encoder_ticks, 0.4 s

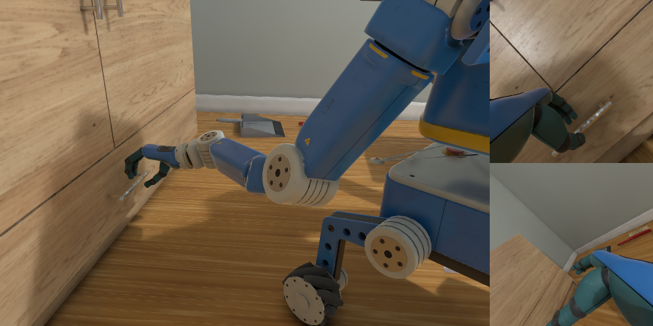R joints -22 36 19 120 -93 29 -131, 489 -347 332, 57 82 -6, 81 -57 -11, 96, tips 15 -12 123, 21 106 124, 4 106 125. L joints 24 13 -14 65 -53 -51 84, 710 325 95, 47 35 -81, -64 -49 -59, 28, tips 15 -25 124, 21 -68 125, 4 -69 125. Torso joints 56. Base. Camera -113 720 519, 67 -62 -40, -68 -73 -1
1798,2454,2264,3419,993,2377,556,96,15,-12,123,21,106,124,4,106,125,2318,2201,1885,2782,1440,1469,2999,28,15,-25,124,21,-68,125,4,-69,125,56,0,0,2048

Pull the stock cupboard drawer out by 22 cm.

1798,2454,2264,3419,994,2377,555,96,15,-12,123,21,106,124,4,106,125,2359,2202,1881,2667,1399,1512,3082,18,15,-30,124,21,-63,125,4,-64,125,56,0,0,2048
